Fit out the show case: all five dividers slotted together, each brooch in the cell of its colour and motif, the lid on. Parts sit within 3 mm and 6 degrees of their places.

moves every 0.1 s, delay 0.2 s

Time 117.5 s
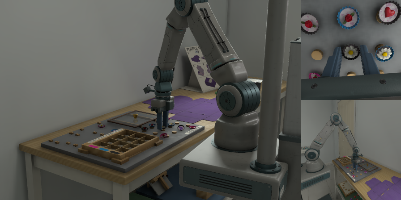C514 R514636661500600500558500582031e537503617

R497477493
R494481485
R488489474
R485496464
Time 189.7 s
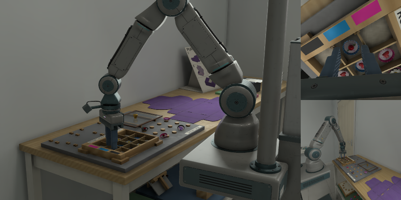C514 R466631594500600500451500587035e520502588

R524495521501498498500
R533498528501497498500
R541500535501496498500
R545500538502496497500
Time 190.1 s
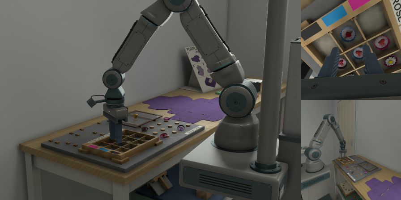C514 R471627598501600501450500586039e526499589

R547500540502496497500
R546500540502496497500
R546500540502496497500
R545500539502495497500
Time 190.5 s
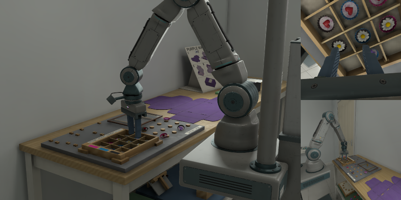C514 R488627613504600503445499583039e534496594

R542500535502496497500
R536500531502497498500
R527500523502498498500
R518500515501498499500
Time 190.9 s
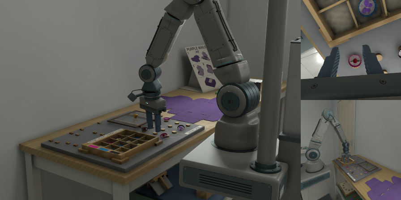C514 R507627629507600506440500580039e542494599

R509500507
R503500503
hold
hold
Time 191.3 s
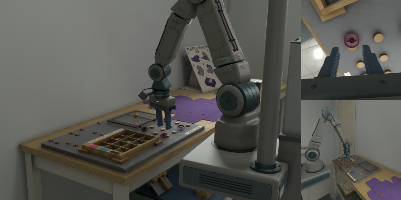C514 R515627636508599508438499578039e545493601

R499508501501499499500
R499517502501497498497
R500520502e480510508
R501517502
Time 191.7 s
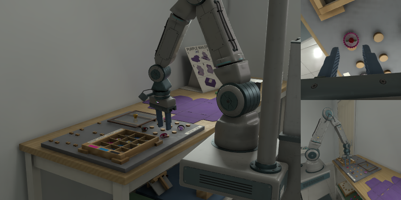C514 R515629637509599508437499578039e544494601

R502512501
R501509501500500500497
R500505501500500500496
hold
